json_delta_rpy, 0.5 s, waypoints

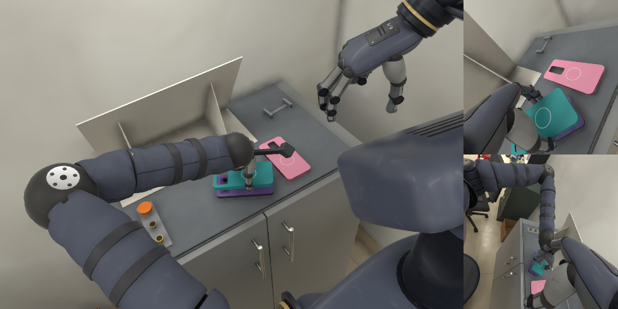R 307 -79 368, 0 -1 -100, 37 93 -1, 77, tips 15 1 124, 24 93 125, 6 93 126, -10 40 66, -22 39 59. L 512 53 62, 1 1 -100, -93 37 -1, 70, tips 15 -6 125, 24 -91 125, 7 -91 125, -10 -43 56, -22 -42 51. Base. Camera -39 222 739, 67 -16 -72, -35 -93 -12

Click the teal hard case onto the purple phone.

{"right": {"position": {"x": 0.6, "y": -0.3, "z": -0.2}, "grip": 0.80, "thumb": {"thumb_x": 0.1, "thumb_y": 0.5, "thumb_z": 0.0}, "index": {"index_x": 0.0, "index_y": -0.5, "index_z": -0.1}, "middle": {"middle_x": -0.1, "middle_y": -0.6, "middle_z": 0.0}, "ring": {"ring_x": 0.0, "ring_y": 0.0, "ring_z": 0.1}, "little": {"little_x": 0.2, "little_y": 0.0, "little_z": 0.0}}, "left": {"position": {"x": -1.5, "y": -1.8, "z": -32.8}, "rotation": {"roll": 1.2, "pitch": -0.8, "yaw": 0.0}, "grip": 0.58, "thumb": {"thumb_x": 0.7, "thumb_y": -17.2, "thumb_z": -0.8}, "index": {"index_x": -0.6, "index_y": 9.3, "index_z": 0.2}, "middle": {"middle_x": -0.4, "middle_y": 8.4, "middle_z": -1.2}, "ring": {"ring_x": -0.1, "ring_y": -0.3, "ring_z": -0.2}, "little": {"little_x": 0.6, "little_y": 0.9, "little_z": 0.8}}, "base": {"forward": -0.1, "left": 0.0, "turn_left": 0.0}}
